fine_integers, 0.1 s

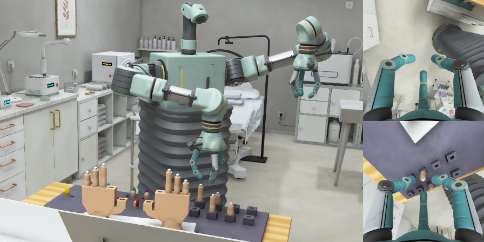R 534 -185 161, -1 0 -100, -97 23 0, 39, tips 0 -27 146, 24 13 146, -24 14 147. L 418 280 389, 0 0 -100, 0 -100 0, 39, tips 0 27 147, 24 -14 147, -24 -14 147. Base. Camera 1746 -934 653, -86 46 -22, 46 89 4
53388,-18484,16149,19477,-24561,6,3905,0,-2735,14638,2373,1342,14614,-2417,1404,14653,41765,28026,38861,31408,6,-43,3917,0,2736,14685,2387,-1405,14660,-2385,-1407,14659,0,0,0

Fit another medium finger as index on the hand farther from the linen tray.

52817,-16337,12240,19314,-24741,-95,3924,0,-2664,14625,2389,1340,14609,-2441,1397,14645,41786,28051,38843,31417,8,-46,3952,0,2734,14690,2414,-1428,14670,-2413,-1430,14670,9,5,1
